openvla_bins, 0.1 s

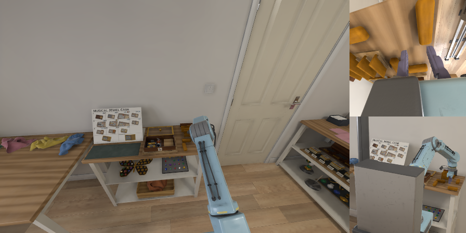R 203 201 962, 0 83 56, 9 55 -83, 36. Base. Camera 1535, 0 -85 -52

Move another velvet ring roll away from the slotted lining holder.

114 123 136 133 129 128 128 128 128 128
